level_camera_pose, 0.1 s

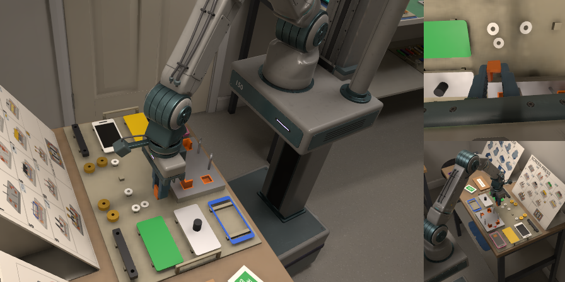R -17 686 603, 0 100 -1, -50 0 87, 19. Base. Camera 746, 9 66 75, 99 -14 0
R496672401500600499450500587019 B500500500

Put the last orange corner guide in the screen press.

R500666403500600499432500573013
